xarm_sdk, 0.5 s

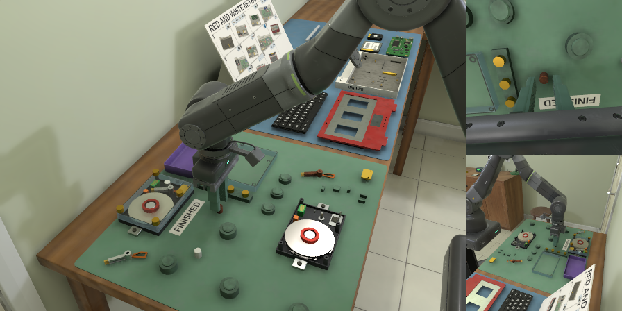R 627 13 32, -1 0 -100, 0 100 0, 24. Base. Camera 320 574 616, 35 -73 -59, -91 -42 -2
arm.set_servo_cartesian([626.9, 12.9, 31.8, -179.8, -0.5, -179.7])
arm.set_gripper_position(187)
base.move(0.0, 0.0, 0.0)

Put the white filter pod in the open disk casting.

arm.set_servo_cartesian([619.0, 65.4, 60.2, -180.0, -0.2, -179.7])
arm.set_gripper_position(218)
base.move(-0.2, 0.1, 0.0)
